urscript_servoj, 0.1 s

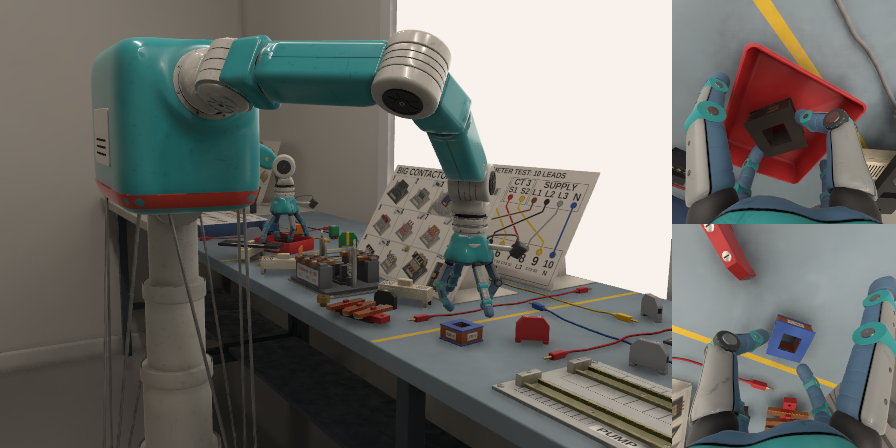R joints 64 75 -94 98 86 -56 -125, 417 -420 65, 0 0 -100, -96 29 0, 48, tips 0 -31 123, 96 0 109, 0 30 123, -90 0 114. L joints 44 71 -67 83 -98 64 -60, 440 479 36, 1 0 -100, 14 -99 0, 54, tips 0 24 123, 76 0 122, 0 -43 123, -76 0 122. Torso joints 542. Base. Camera -297 -1329 381, 44 88 -15, 89 -45 0
servoj([1.1256, 1.3104, -1.6373, 1.7180, 1.5030, -0.9714, -2.1896]) # right
rq_move(158) # right
set_thumb([0.000, -0.031, 0.123]) # right
set_index([0.096, 0.000, 0.109]) # right
set_middle([0.000, 0.030, 0.123]) # right
set_ring([-0.090, 0.000, 0.114]) # right
servoj([0.7601, 1.2353, -1.1629, 1.4529, -1.7189, 1.1089, -1.0448]) # left
rq_move(146) # left
set_thumb([0.000, 0.024, 0.123]) # left
set_index([0.076, 0.000, 0.122]) # left
set_middle([0.000, -0.043, 0.123]) # left
set_ring([-0.076, 0.000, 0.122]) # left
set_torso([0.542])
set_base([0.000, 0.000, 0.0000])

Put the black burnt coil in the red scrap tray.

rq_move(159) # right
set_ring([-0.094, 0.000, 0.110]) # right
servoj([0.7561, 1.2262, -1.1657, 1.4439, -1.7241, 1.1023, -1.0452]) # left
rq_move(176) # left
set_thumb([0.000, 0.010, 0.117]) # left
set_index([0.076, 0.000, 0.121]) # left
set_middle([0.000, -0.022, 0.119]) # left
set_ring([-0.076, 0.000, 0.121]) # left
set_base([0.000, 0.000, -0.0001])
